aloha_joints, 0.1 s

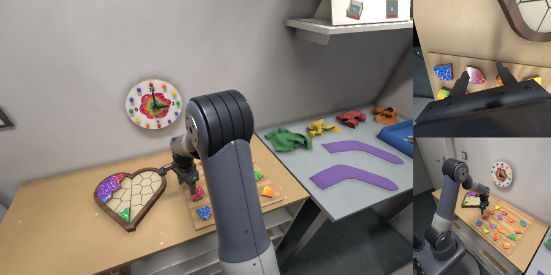R joints -6 38 93 0 50 -109, 492 44 69, -1 0 -100, 91 41 -1, 65. Torso joints 472. Base. Camera 22 125 709, 73 -26 -63, -34 -94 0
[-0.099, 0.658, 1.618, 0.002, 0.871, -1.899, 0.59, 0.472, 0.000, 0.000, 0.000]

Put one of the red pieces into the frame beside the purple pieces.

[-0.030, 0.638, 1.673, 0.001, 0.839, -2.103, 0.59, 0.472, 0.000, 0.000, 0.000]
